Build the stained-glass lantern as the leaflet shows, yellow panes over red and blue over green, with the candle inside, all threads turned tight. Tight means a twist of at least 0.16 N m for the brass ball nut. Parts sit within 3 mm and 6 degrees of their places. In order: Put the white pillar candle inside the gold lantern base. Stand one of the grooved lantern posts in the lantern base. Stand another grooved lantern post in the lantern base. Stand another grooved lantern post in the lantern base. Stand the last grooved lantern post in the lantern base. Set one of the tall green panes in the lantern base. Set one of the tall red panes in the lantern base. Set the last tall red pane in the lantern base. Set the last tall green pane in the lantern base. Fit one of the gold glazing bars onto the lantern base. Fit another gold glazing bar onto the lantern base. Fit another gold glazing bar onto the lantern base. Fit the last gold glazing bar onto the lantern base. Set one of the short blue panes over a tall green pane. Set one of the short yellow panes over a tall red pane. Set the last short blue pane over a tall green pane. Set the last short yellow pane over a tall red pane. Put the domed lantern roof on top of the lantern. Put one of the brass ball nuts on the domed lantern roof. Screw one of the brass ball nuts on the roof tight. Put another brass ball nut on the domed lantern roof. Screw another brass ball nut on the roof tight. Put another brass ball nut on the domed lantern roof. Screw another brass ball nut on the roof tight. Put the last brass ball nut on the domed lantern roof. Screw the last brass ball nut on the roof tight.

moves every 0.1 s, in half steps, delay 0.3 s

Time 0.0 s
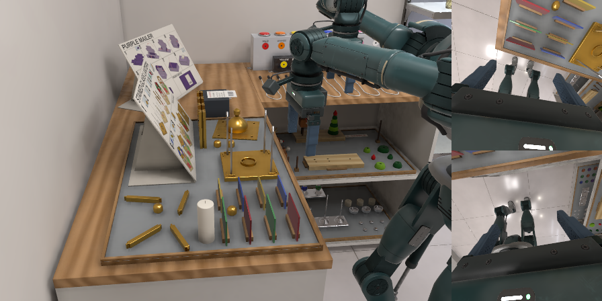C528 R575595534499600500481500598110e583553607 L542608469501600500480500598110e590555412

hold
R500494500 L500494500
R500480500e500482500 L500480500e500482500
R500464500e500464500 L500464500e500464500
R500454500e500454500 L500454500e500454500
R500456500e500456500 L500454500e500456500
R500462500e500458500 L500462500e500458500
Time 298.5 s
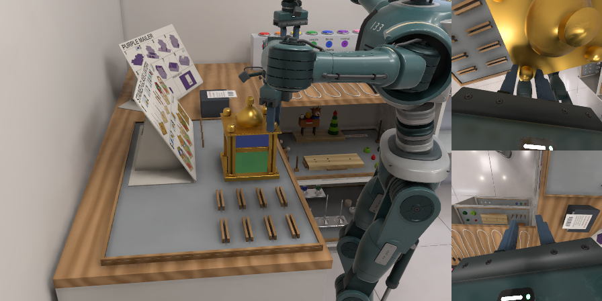C528 R555597637500600500406500465034e621552668 L532624524501600500531500595033e530558450

L500500500500388500500
L500498500500388500500
L500500500501390498500e502494501
L500500500501390498500
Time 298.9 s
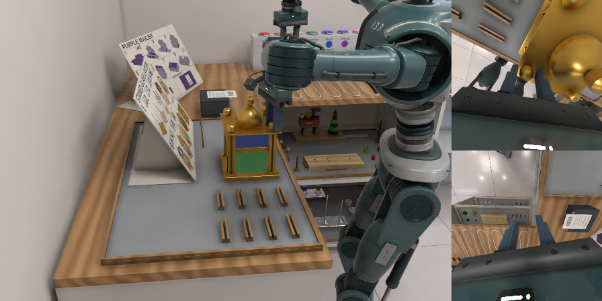C528 R555597637500600500406500465034e621552668 L532624524501600500444501583033e530556451

L500500500500390500500
L500500500500388500500
L500500500500388500500e500494503
L500500500500390500500
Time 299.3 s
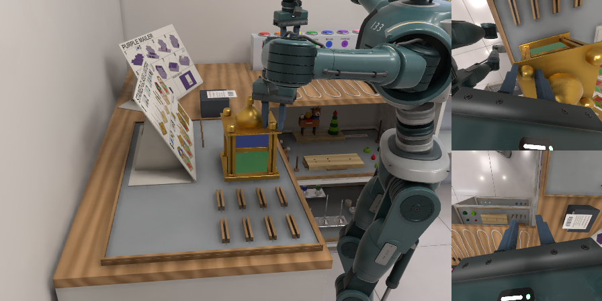C528 R555597637500600500406500465034e621552668 L532624524501600500404501527033e530556451

L500500500500390500500
L501500498500388500500e502492501
L500500500500388500500
L500500500500390500500
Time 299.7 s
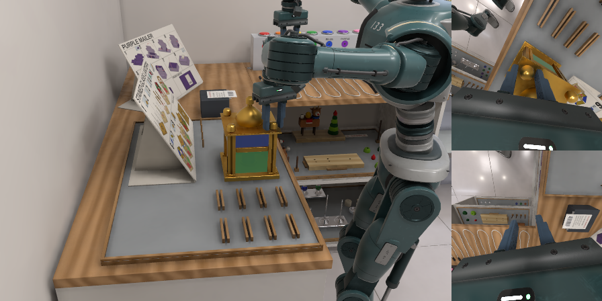C528 R555597637500600500406500465034e621551668 L532624524501600500414501449033e530555451

L500500500500390500500
L500500500500388500500e500492503
L500500500501388498500
L500500500501390498500
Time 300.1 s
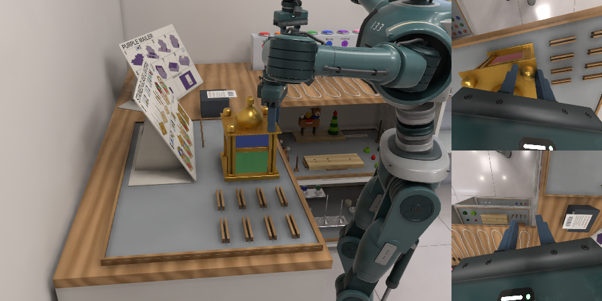C528 R555597637500600500406500465034e621552668 L532624524501600500488500401033e530554451

L500500500498390499500e500492500
L500500500498388499500
L500500500500396500500
L500500500500434500500
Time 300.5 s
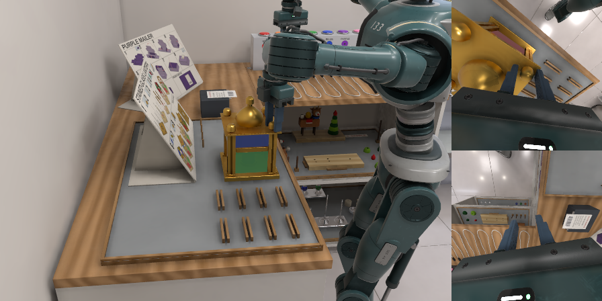C528 R555597637500600500406500465034e621551668 L532624524501600501556500417033e531553451

L500500500500476500500
hold
L500500500
L500500500500508500486
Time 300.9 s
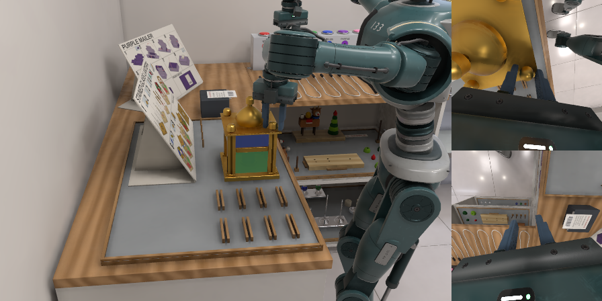C528 R555597637500600500406500465034e621552668 L532624524501600500593499463033e531552451

L500500500500544500500e500496500
L500500500500586500500
L500500500500606500500
L498500499500610500500
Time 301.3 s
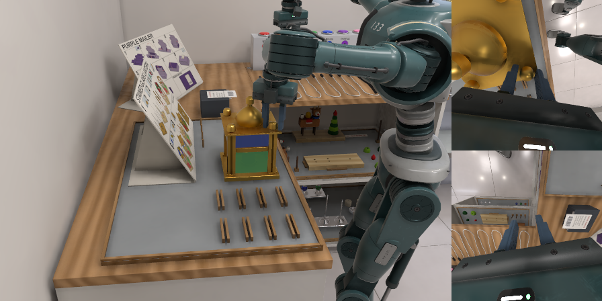C528 R555597637500600500406500465034e621552668 L532624524501600500591499458028e531552451

L497500500500612500493e500502500
L497500500500612500500
L499500502502610501500
L498500503502610501504
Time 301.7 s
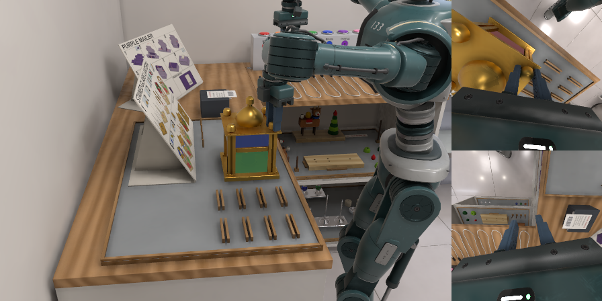C528 R555597637500600500406500465034e621551668 L532624524501600500527500404024e530553451

L498500503502612501500
L498500503502612501500e500500500
L498500503502610501500
L498500503502610501500
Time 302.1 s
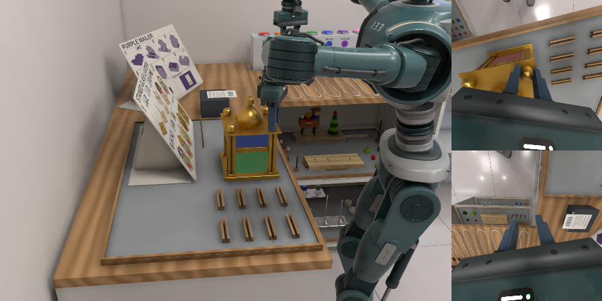C528 R555596636500600500406500465034e621552668 L532624524502600500449501414024e530555451

L499500504502612501500
L500500503502612501500e500502500
L500500503500610500500
L500500503500610500500
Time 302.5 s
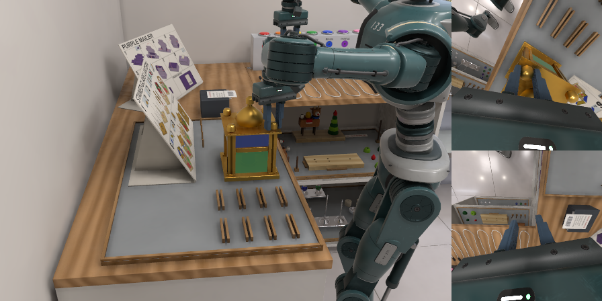C528 R555597637500600500406500465034e621552668 L532624524501600500402501478023e530556451

L500500503502612501500
L500500503502612501500e500504500
L500500503500612500500
L500500503500612500500
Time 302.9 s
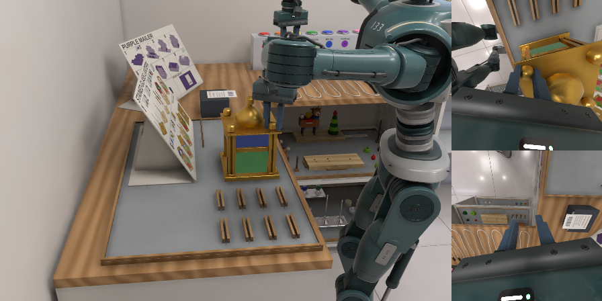C528 R555597637500600500406500465034e621552668 L532624524501600500417501556023e530556451

L500500503500610500500e500502497
L500500503500610500500
L500500503500612500500
L500500503500612500500e499504502
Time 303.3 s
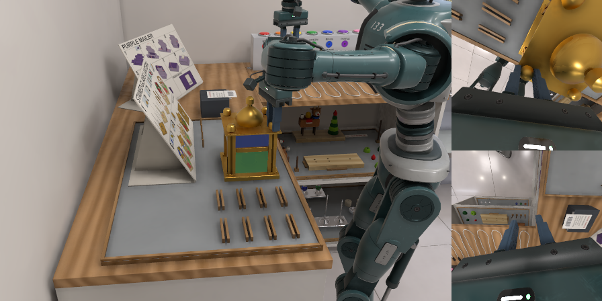C528 R555597636500600500406500465034e621551668 L532624524501600500473501596023e530557451

L500500503500610500500
L500502503500612500500
L500502503500612500500e500500497
L500502503500604500500
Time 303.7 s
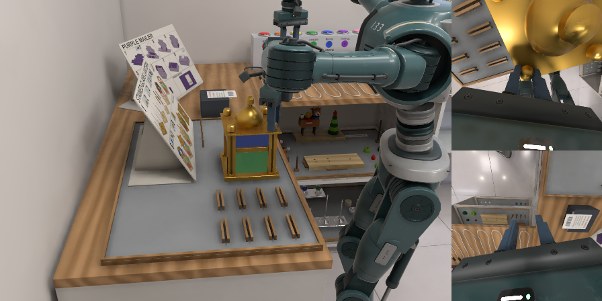C528 R555596637500600500406500465034e621552668 L532624524501600500551500586023e530558450

L500502503500566500500
hold
L500500503500504500500
hold
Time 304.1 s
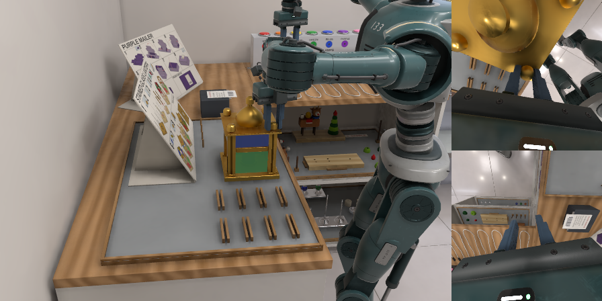C528 R555597637500600500406500465034e621552668 L532624524501600500596499527023e530558450

hold
L500500503500454500510
L500500503501410498500e500496503
L500502503500390500500
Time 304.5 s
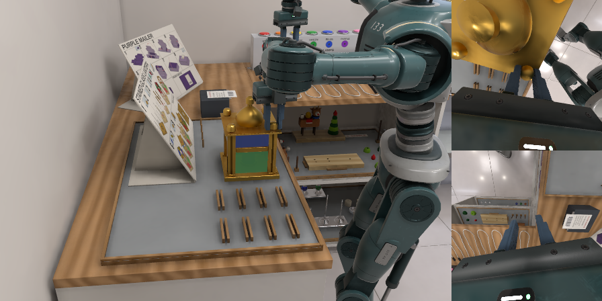C528 R555597637500600500406500465034e621552668 L532624524501600500597499522023e530558450

L500502500500388500500
L500500500500388500500e500496500
L500500500500388500500
L500500500500390500500
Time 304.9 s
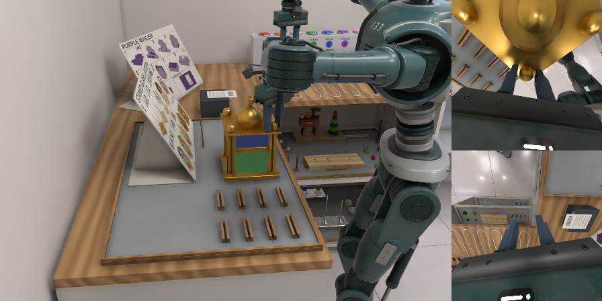C528 R555597637500600500406500465034e621551668 L532624524501600500559500581033e530558450

L500500500500390500500e500494503
L500500500500388500500
L500500500501388498500
L500500500501390498500e502494501
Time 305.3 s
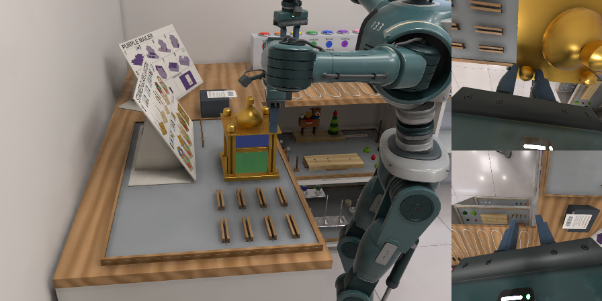C528 R555597637500600500406500465034e621551668 L532624524501600500482500598033e530557450

L500500500500390500500
L500500500500390500500
L500500500500390500500
L500500500500388500500e500492503
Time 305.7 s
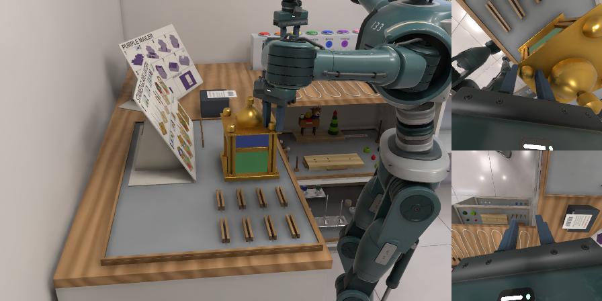C528 R555597637500600500406500465034e621551668 L532624524501600500422501562033e530556450

L502500501500388500500
L500500500500390500500
L500500500500390500500
L500500500500390500500e500492503
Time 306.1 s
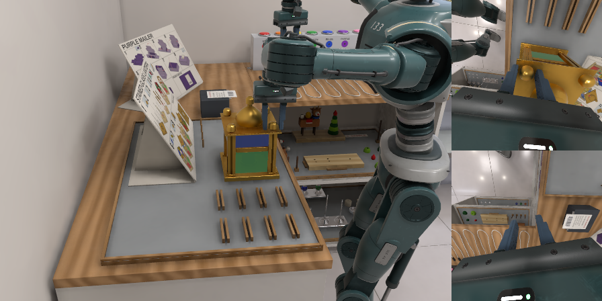C528 R555597637500600500406500465034e621552668 L532624524501600500401501486033e530556451

L500500500501388498500
L500498500501388498500
L500500500500390500500
L500500500498390499500e500490503
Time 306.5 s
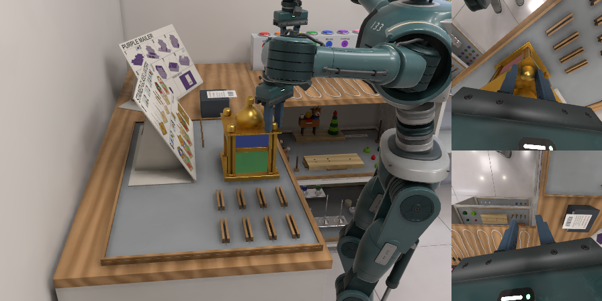C528 R555597637500600500406500465034e621552668 L532624524501600500450501413033e530554451

L500500500498390499500
L500500500500388500500
L500500500500390500500
L500500500500390500500e500492503
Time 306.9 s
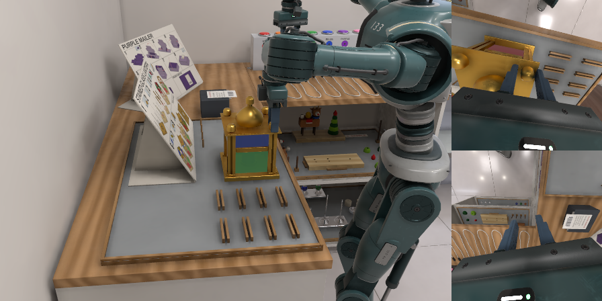C528 R555597637500600500406500465034e621552668 L532624524501600500529500404033e530553451

L500500500500396500500
L500500500500434500500
hold
L500500500500496500500
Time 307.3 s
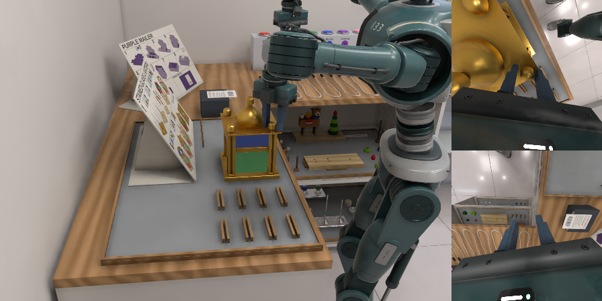C528 R555596637500600500406500465034e621552668 L532624524501600500584499445033e530552451

hold
hold
L500500500500546500486
L500500500500590500500e500502500
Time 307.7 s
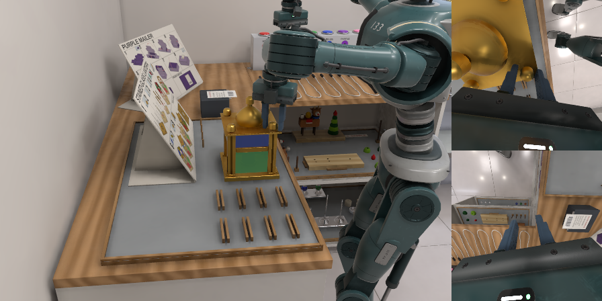C528 R555597637500600500406500465034e621552668 L532624524501600500593499463033e530552451

L498500499500608500500
L498500499500610500500
L497500500500612500500
L497500500500612500492e499504502
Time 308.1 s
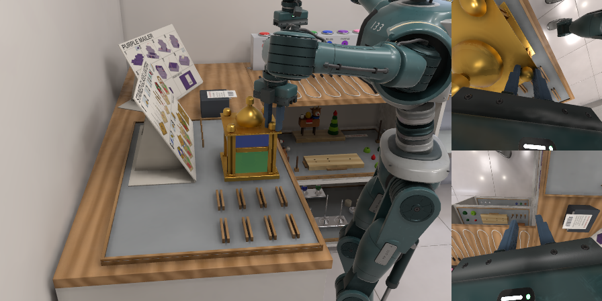C528 R555597637500600500406500465034e621552668 L532624524501600500563499422024e530553451

L496500502502610501500
L496500502502610501500
L498500503502610501500e500502500
L498500503502612501500
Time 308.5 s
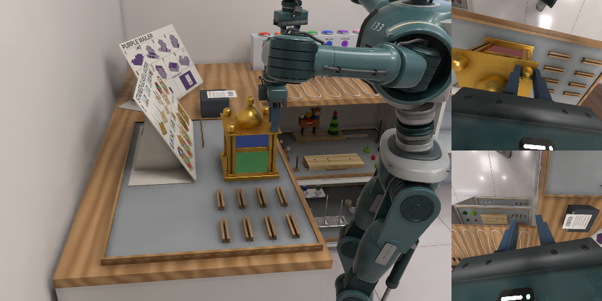C528 R555596637500600500406500465034e621551668 L532624524502600500487500401024e530554451

L498500503502612501500
L498500506502610501500
L498500506502610501500e499502502
L498500506503612500500
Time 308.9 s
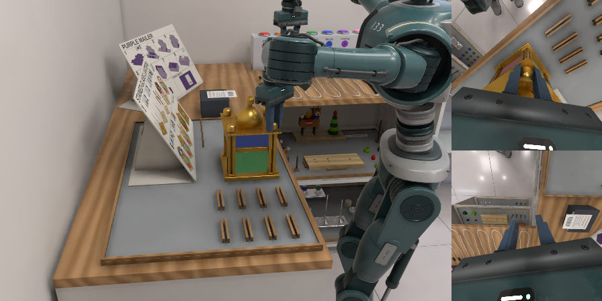C528 R555597636500600500406500465034e621552668 L532624524501600499419501441024e530555451

L501502506503612500500
L501502506503612500500e500502500
L501502506503612500500
L501502506503612500500
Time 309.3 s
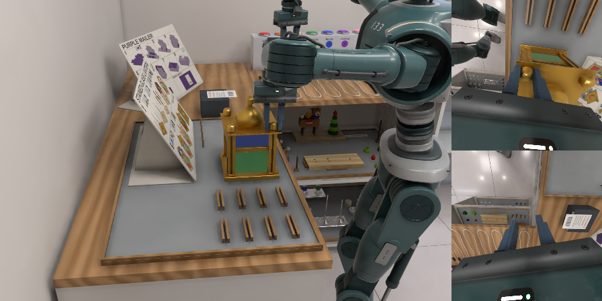C528 R555596636500600500406500465034e621551668 L532624524501600499402501518024e530556450

L503502505503612500500
L503502505501610498500
L503502505500610500500e498500499
L505502504500606500500
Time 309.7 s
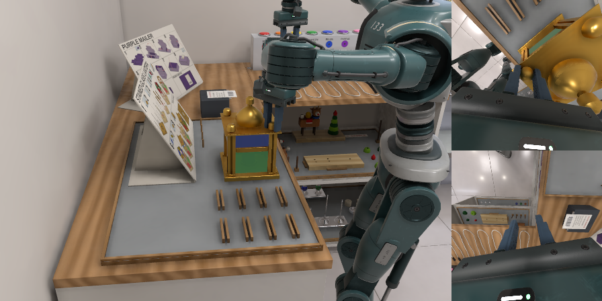C528 R555597637500600500406500465034e621551668 L532624524501600500437501578024e530556450

L503502502500582500500
L503502502501556498500
L503502502501540498500
L503502502501536498500
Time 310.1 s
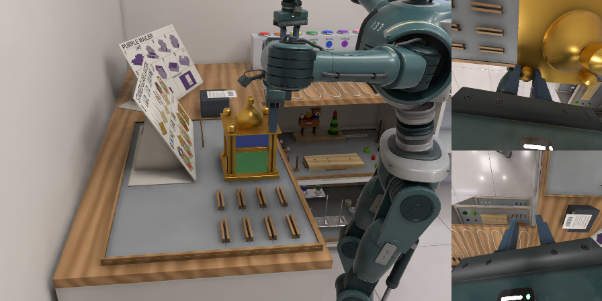C528 R555597637500600500406500465034e621551668 L532624524501600500515500599024e530557450

L504502501500538500500
L504502501500542500500
L504502501501566498500e501496498
L504502501500594500500
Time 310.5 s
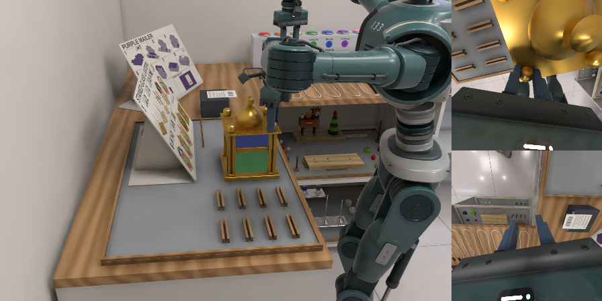C528 R555597637500600500406500465034e621551668 L532624524501600500539500592024e530558450

L503502500500608500500
L503502500500604500500
L503502500500566500500
L501502498500524500500
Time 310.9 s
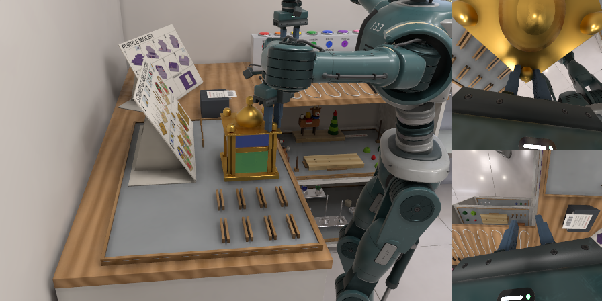C528 R555597637500600500406500465034e621552668 L532624524501600500587499550024e530558450

hold
hold
L501502498500456500510
L501502498498414499509e499494504
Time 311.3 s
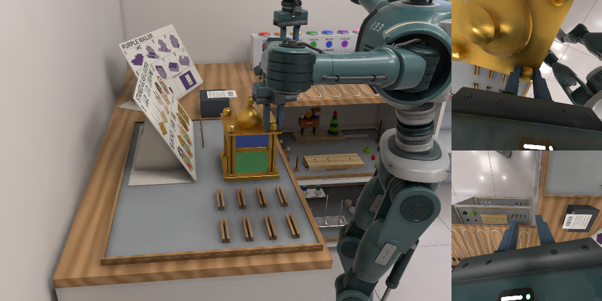C528 R555597637500600500406500465034e621552668 L532624524501600500597499523024e530559450

L500500500500394500500
L499498502500392500500
L500500500500392500500e500498500
L500500500500392500500
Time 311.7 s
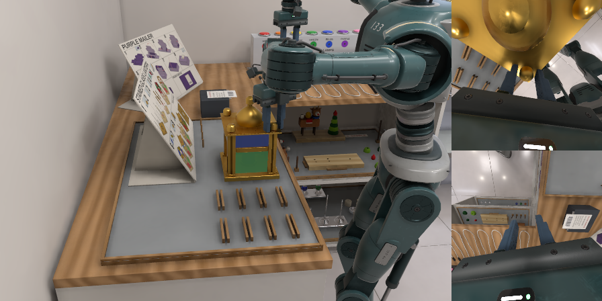C528 R555596637500600500406500465034e621552668 L532624524501600500581499559033e530559450

L500500500500394500500e500492503
L500500500501394498500
L500500500500392500500
L500500500500392500500
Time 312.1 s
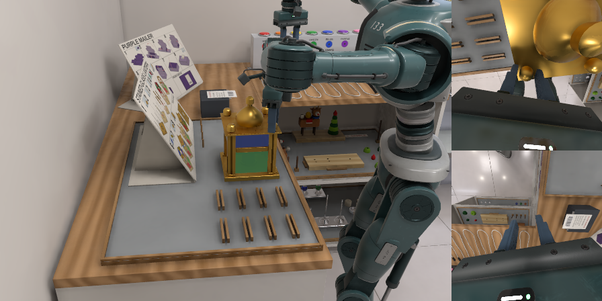C528 R555597637500600500406500465034e621551668 L532624524501600500506500600033e530557451

L500500500500392500500e501492498
L500500500500392500500
L500500500500392500500
L500500500500394500500
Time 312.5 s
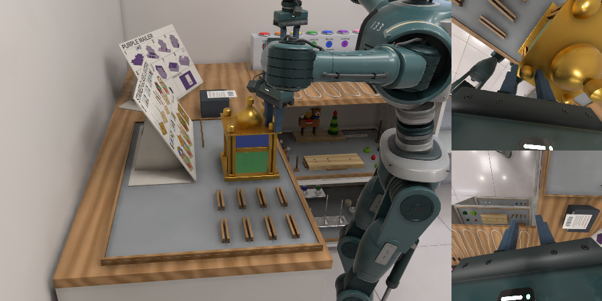C528 R555597637500600500406500465034e621552668 L532624524501600500433501575033e530557450

L500500500500394500500e500494500
L500500500500392500500
L500500500500392500500
L500500500500392500500e500496503
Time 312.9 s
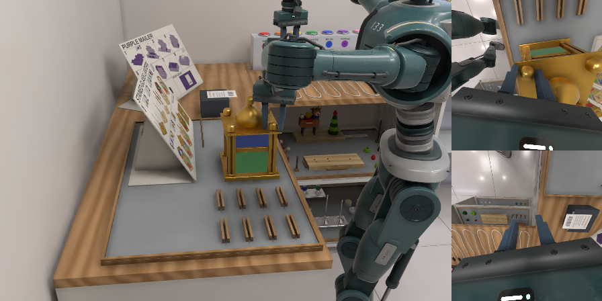C528 R555596637500600500406500465034e621551668 L532624524501600500400501506033e530556451

L500500500500392500500
L500500500500394500500e500494503
L500500500500394500500
L500500500500392500500e500494503
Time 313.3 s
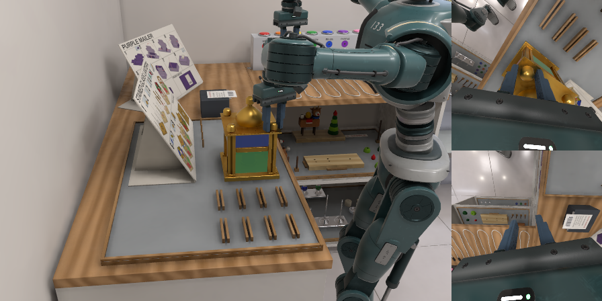C528 R555597637500600500406500465034e621551668 L532624524501600500419501441033e530555451

L500500500501392498500
L500500500500394500500
L500500500500394500500e501490506
L500500500500392500500
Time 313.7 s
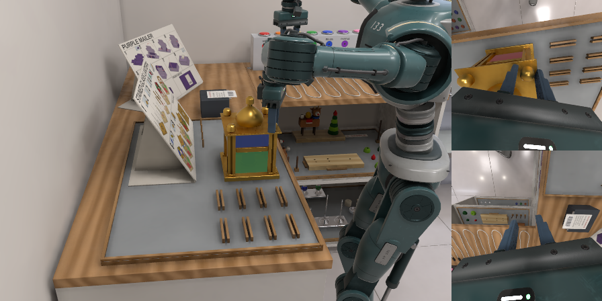C528 R555597637500600500406500465034e621552668 L532624524501600500495500400033e530554451

L500498500500392500500
L500500500500400500500
L500500500500436500500
hold
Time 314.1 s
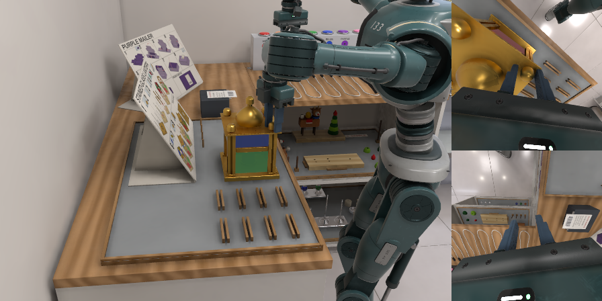C528 R555597637500600500406500465034e621551668 L532624524501600500567500425033e530553451

hold
hold
L500500500500544500486e500496503
L500500500500586500500
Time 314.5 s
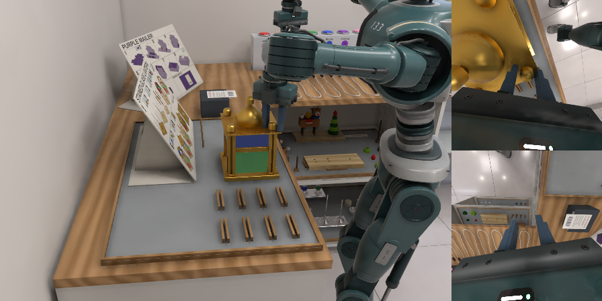C528 R555597637500600500406500465034e621551668 L532624524501600500585499447033e530553451

L500500500500606500500
L499500502500608500500
L499500502500608500500
L499500502502606501493e501498498
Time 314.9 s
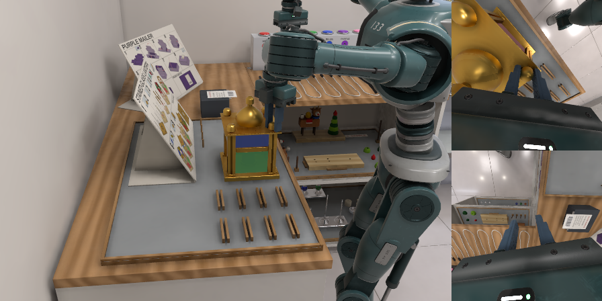C528 R555597637500600500406500465034e621551668 L532624524501600500549499413024e530553451

L499500502502608501504
L499500502500608500500
L498500503500608500500
L498500503502606501500
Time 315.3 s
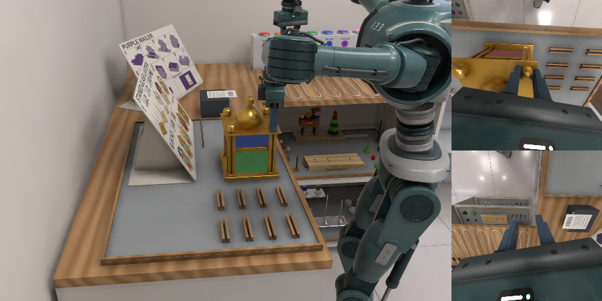C528 R555597637500600500406500465034e621551668 L532624524501600500473500404023e530554451

L499500504502606501500
L499500504502608501500e500500500
L499502504502608501500
L499502504500608500500
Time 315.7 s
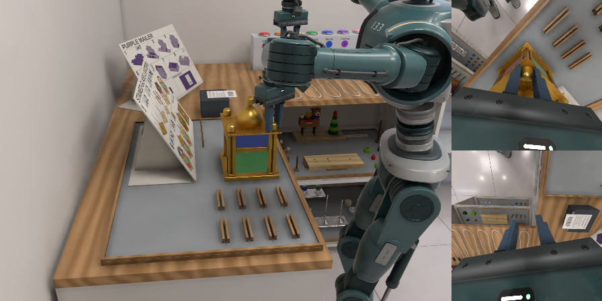C528 R555596636500600500406500465034e621552668 L532624524501600500413501451023e530556451

L499502504500608500500
L500502503503608500500e501504498
L502502504503608500500
L502502504500606500500
